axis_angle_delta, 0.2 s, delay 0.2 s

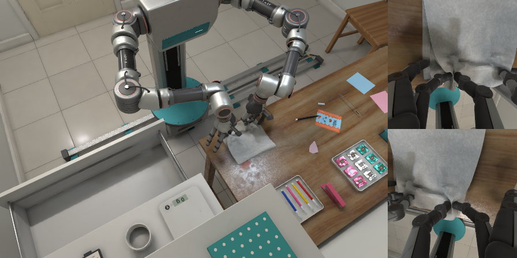R 627 -71 794, 10 19 -98, 20 -97 -17, 0, tips 0 -11 145, 23 100 132, 0 7 145, -23 99 132. L 618 51 778, 7 -23 -97, -3 -97 23, 1, tips 0 11 145, 23 -53 147, 0 -8 145, -23 -35 148. Base. Camera 1044 -497 1857, -42 25 -87, 50 86 1

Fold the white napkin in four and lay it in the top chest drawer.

right position: 0.0 0.0 0.0; thumb: 0.0 0.3 -0.1; index: 0.0 0.3 -0.2; middle: 0.0 -0.6 -0.3; ring: 0.0 0.0 0.1
left position: 0.0 -0.1 -0.3; rotation: -0.81 -0.58 0.09 0.6; gripper: 0.0; thumb: 0.0 -0.3 -0.1; index: 0.0 0.1 0.0; middle: 0.0 0.8 -0.3; ring: 0.0 -1.3 0.1
base: 0.0 0.0 0.0
